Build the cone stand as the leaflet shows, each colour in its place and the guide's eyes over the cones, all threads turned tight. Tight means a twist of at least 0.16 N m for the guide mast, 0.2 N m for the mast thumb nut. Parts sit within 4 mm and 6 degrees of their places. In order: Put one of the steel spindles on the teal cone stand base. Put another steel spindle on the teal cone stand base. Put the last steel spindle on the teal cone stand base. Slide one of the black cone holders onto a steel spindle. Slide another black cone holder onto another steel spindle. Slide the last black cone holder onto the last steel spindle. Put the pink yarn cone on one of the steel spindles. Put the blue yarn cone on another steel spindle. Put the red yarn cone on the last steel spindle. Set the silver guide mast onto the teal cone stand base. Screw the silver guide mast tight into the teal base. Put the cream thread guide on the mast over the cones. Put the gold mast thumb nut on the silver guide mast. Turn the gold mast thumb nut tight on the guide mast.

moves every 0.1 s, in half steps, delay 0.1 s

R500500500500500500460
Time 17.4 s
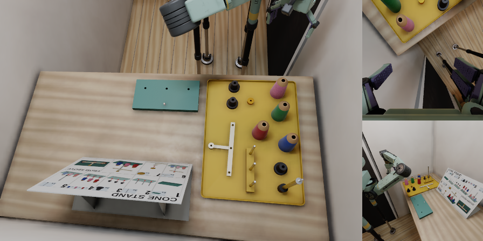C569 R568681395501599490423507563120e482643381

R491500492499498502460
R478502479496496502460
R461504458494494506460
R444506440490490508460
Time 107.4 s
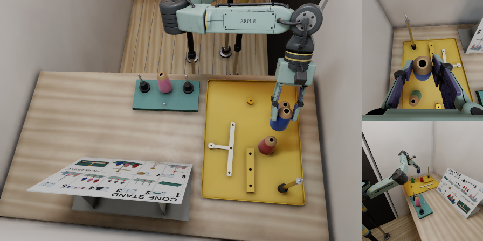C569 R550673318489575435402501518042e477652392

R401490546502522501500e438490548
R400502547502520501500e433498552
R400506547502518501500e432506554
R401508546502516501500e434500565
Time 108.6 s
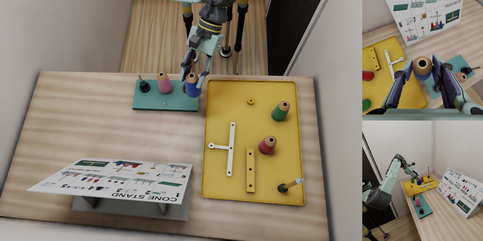C569 R486673349464575445417500556042e439656433

R402512548500516500500e473506592
R403512547502514501500e480498601
R403512547502512501500e483512592
R403514547500512500500e484532580
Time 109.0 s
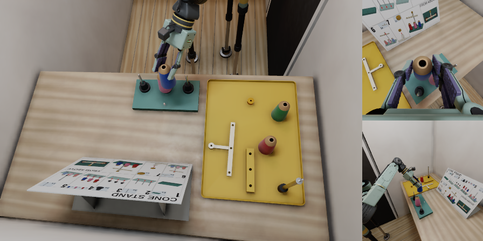C569 R462676361456575451425500567042e432658458

R404514545500514500500e487534575
R412512543500514500500e494528565
R429510535502512501500
R454508523502508501500
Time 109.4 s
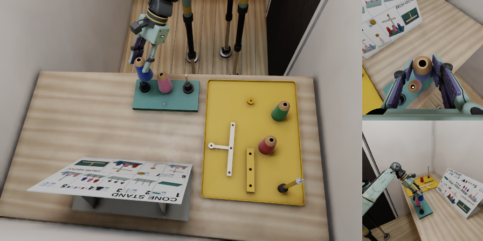C569 R444678369453576455431501573042e430664470

R477504509
R493502503
hold
hold
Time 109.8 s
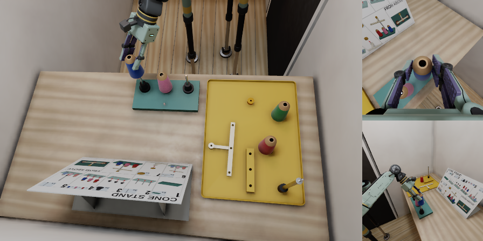C569 R437680372451576457434500575042e430666474

R500514500
R500532500
R500556500
R500570500e494534513
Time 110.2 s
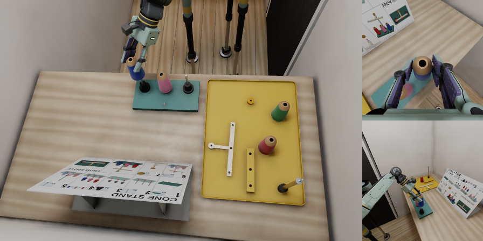C569 R437685372451576457434500575042e430668475

R501570498e495532511
R501562498e496530507
R500550500e496530507
R499540502e497524508
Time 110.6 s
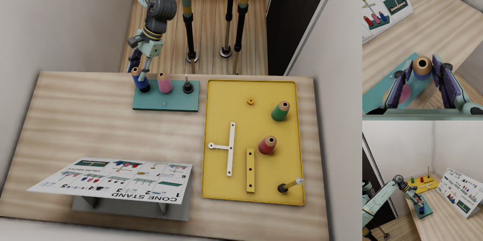C569 R437700372451575457434500575042e428677477

R502534501e498516506
R500528500
R500516500
R500506500
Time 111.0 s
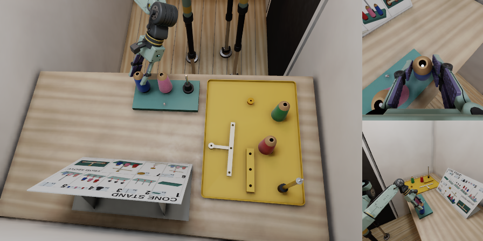C569 R437706372451576457434500575042e428680478

hold
hold
R500500500500500500522
hold
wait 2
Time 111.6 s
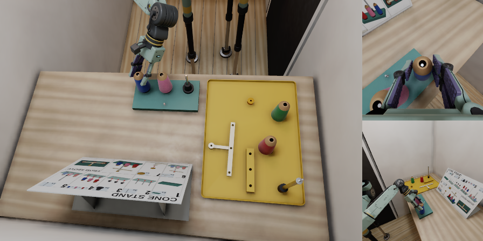C569 R437706372451576457434500575049e428680478

hold
hold
hold
hold
R509488508
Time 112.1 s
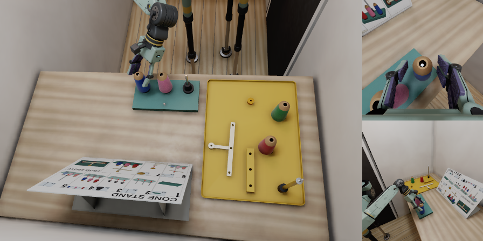C569 R437706372451576457434500575064e428680478

R520472513
R536456514500496500500
R549446505500492500500
R562442485501486498500
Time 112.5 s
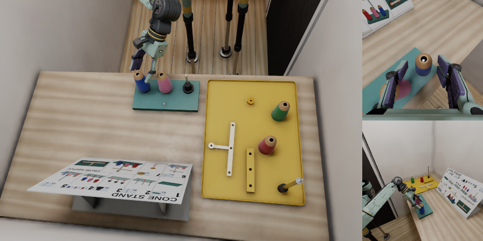C569 R443699375452575456432500574064e428675476

R575446465501478498500e503458447
R582452455503476499500
R585458450503476499500
R588468449502476497500
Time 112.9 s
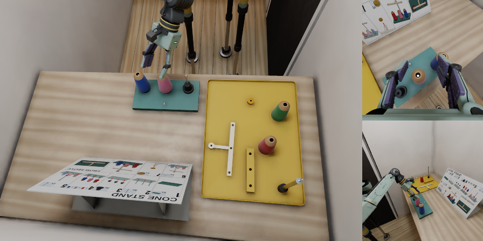C569 R457689369458576450423500564064e429668467

R590478449502476497500e513472425
R593486448501472498500e516478427
R593496448501468498500e518488428
R590506449501468498500
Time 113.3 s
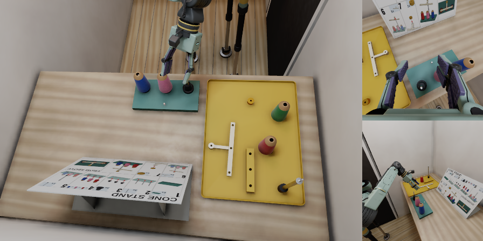C569 R477684357469578445413500548064e432662450

R591512447503470499500
R593518448503472499500
R593522448501472498500e527502429
R589524451501470498500e528506435
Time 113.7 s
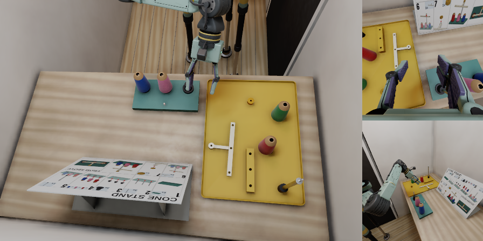C569 R500687345484579441403499525064e439661429

R589522451501470498500e531512434
R590522449501472498500e536512433
R589522451501474498500e541510433
R589522451501476498500e546512432
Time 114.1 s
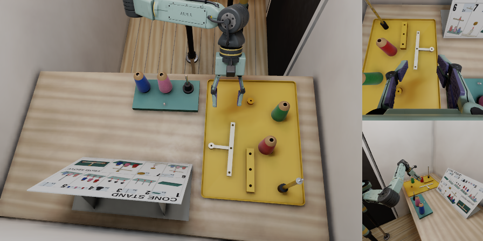C569 R517691335496580441400499507064e445662418

R590524449501478498500e550512434
R588524449500480500500e555510438
R583520453500480500500e553512444
R562514466500482500500e541512460
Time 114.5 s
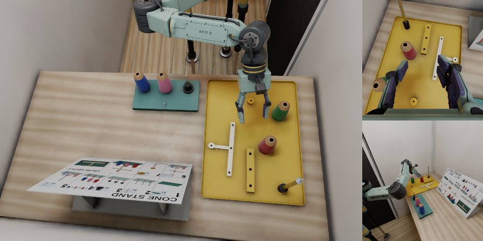C569 R537696324506581442401500490064e456664403

R541510477500488500500e525508476
R518504488498494499500
hold
hold
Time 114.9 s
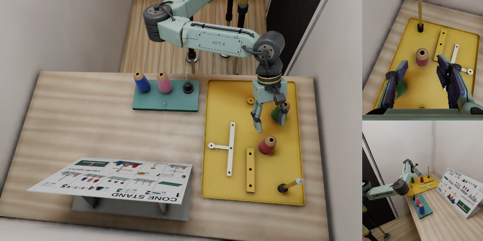C569 R547698319511582443402499480064e463666397

hold
R503512492501500498500
R504524483
R506540473
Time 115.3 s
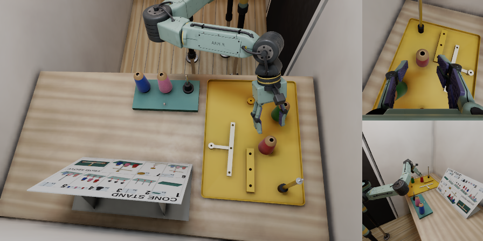C569 R547700317512582443402500480064e463668396

R507552467
R506548468
R506542473500500500500
R503530481
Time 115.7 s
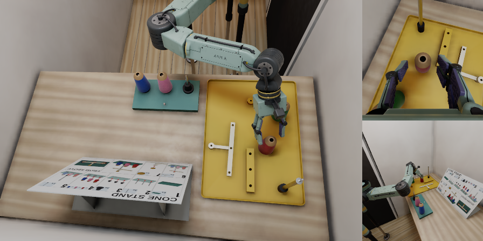C569 R549709312512582444402500480064e465672393

R503520485
R501510491
Re499494502
hold
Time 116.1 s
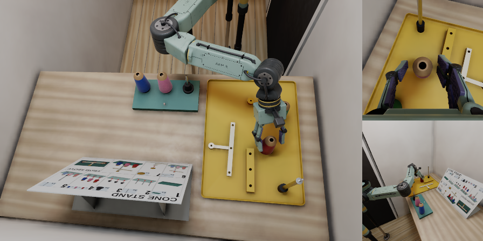C569 R549713308512582444402500480064e467675391

R499500502500500500461
hold
hold
hold
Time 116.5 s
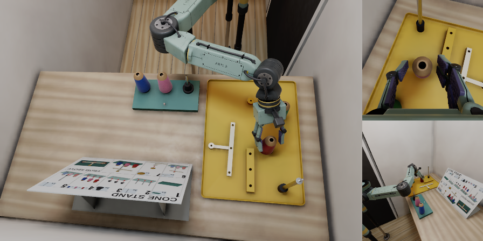C569 R549714308512582444402500480060e467674392

hold
hold
hold
hold
